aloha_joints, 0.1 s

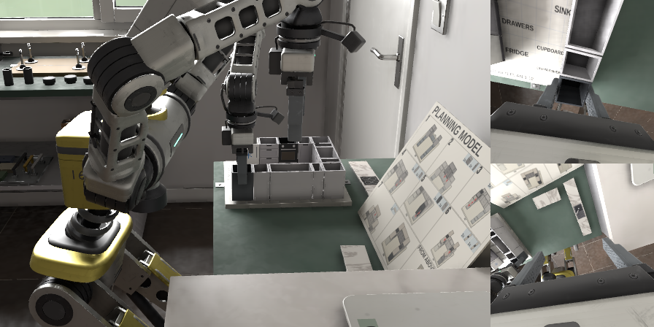R joints 163 34 -132 82 -38 108 -146, 368 -238 329, 0 0 -100, 0 -100 0, 110. L joints 142 35 -116 142 -55 65 99, 233 113 71, 0 0 -100, 17 -99 0, 48. Torso joints 220. Base. Camera 400 -1156 648, -11 91 -40, 99 12 0
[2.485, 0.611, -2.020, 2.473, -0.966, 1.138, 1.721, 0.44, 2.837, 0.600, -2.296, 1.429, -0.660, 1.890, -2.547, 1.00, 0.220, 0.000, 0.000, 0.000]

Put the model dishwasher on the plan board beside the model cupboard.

[2.485, 0.611, -2.021, 2.473, -0.966, 1.139, 1.721, 0.55, 2.837, 0.600, -2.296, 1.428, -0.659, 1.890, -2.547, 1.00, 0.220, 0.000, 0.000, 0.000]
